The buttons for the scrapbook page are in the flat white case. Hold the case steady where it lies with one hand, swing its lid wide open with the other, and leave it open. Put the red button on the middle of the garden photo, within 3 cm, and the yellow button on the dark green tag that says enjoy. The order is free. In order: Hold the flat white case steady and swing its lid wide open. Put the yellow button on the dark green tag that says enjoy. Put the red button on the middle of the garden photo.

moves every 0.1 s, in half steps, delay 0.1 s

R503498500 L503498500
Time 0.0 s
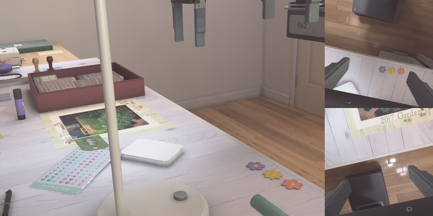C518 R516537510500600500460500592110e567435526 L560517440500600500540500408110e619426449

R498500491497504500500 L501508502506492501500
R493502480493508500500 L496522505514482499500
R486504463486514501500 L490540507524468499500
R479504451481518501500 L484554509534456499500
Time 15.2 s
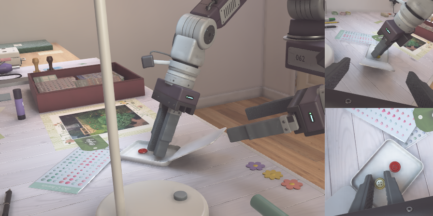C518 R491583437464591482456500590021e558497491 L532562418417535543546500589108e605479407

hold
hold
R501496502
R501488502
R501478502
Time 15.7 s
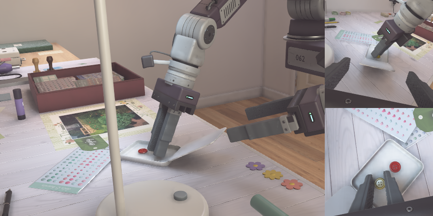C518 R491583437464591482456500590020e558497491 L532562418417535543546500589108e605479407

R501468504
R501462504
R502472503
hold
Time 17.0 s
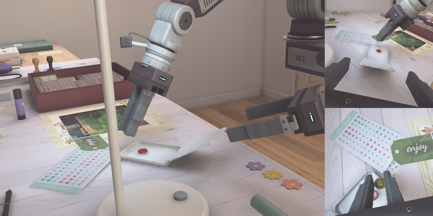C518 R470574448453585476455500589020e551497500 L532562418417535543546500589108e605479407

R408510550490498520500
R430522539492500516500
R455530526495500514500
R478528511497500510500
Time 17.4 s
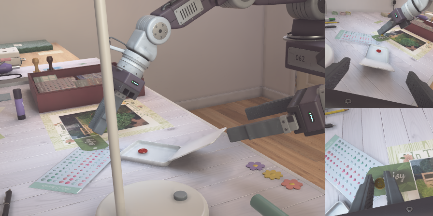C518 R453578457444577471454500589020e545507506 L532562418417535543546500589108e605479407

R494522505
R501512502
R503508500
R503502500
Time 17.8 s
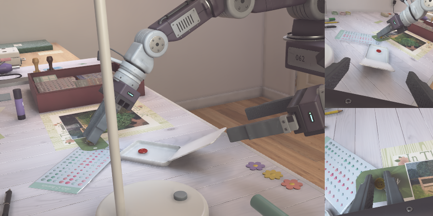C518 R451582458442575470454500589020e545510506 L532562418417535543546500589108e605479407

hold
hold
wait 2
R502496503
hold
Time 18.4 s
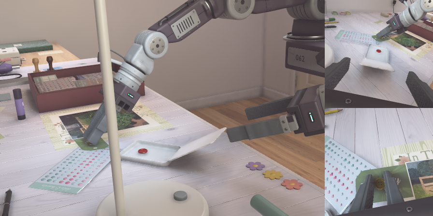C518 R451582458442576470454500589020e545510506 L532562418417535543546500589108e605479407

hold
hold
R504498502500500500510
hold
hold
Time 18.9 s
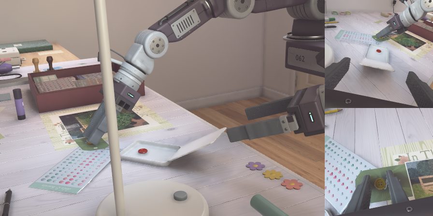C518 R452582458442576470454500589030e545510506 L532562418417535543546500589108e605479407

R501498502
R507486500500502497500
R516466495502506493500
R541454485505508486500
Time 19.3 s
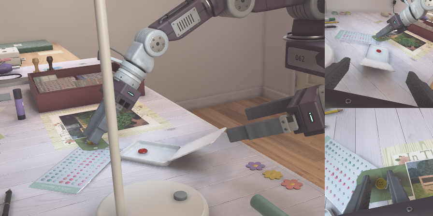C518 R453579457443577471455500590030e545507506 L531562418417535543546500589108e605479407

R573456468507512480500
R596470454509516478500
R605490450511516477500
R598508455511514477500
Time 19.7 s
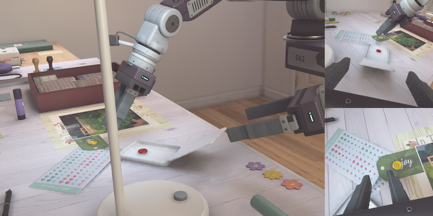C518 R467573450451585480463501593030e550499500 L532562418417535543546500589108e605479407

R579516466509512481500
R553516478505508486500
R526508491
hold
